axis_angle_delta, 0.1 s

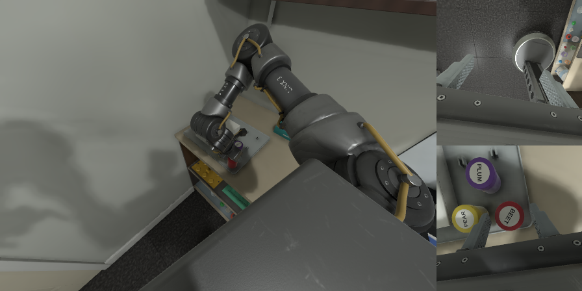R 402 -325 88, 8 -43 -90, -98 -20 0, 64. L 305 392 368, 0 0 -100, 0 -100 0, 110. Base. Head -34 50. Camera 113 -43 633, 53 -36 -77, -56 -83 0

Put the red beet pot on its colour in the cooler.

right position: 0.1 0.0 -1.8; rotation: 0.83 -0.55 0.00 0.5
left position: 0.1 0.0 0.0
base: 0.0 0.0 0.0
